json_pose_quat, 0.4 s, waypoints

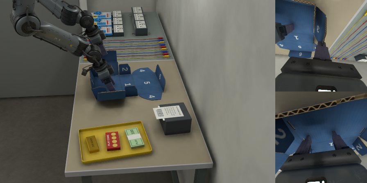R 285 -56 19, 38 2 -92, -6 100 0, 70. L 255 111 128, 37 10 -92, -6 99 8, 2. Base. Camera 254 -1438 913, 9 83 -56, 99 -11 0
{"right": {"position": [0.285, -0.056, 0.019], "rotation": [0.195, -0.029, 0.980, 0.006], "gripper": 0.070}, "left": {"position": [0.255, 0.111, 0.128], "rotation": [0.190, -0.021, 0.980, 0.047], "gripper": 0.002}, "base": [0.000, 0.000, 0.000]}

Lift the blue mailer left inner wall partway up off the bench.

{"right": {"position": [0.279, -0.059, 0.009], "rotation": [0.189, -0.028, 0.982, 0.005]}, "left": {"position": [0.254, 0.132, 0.119], "rotation": [0.191, -0.035, 0.981, -0.020], "gripper": 0.040}}
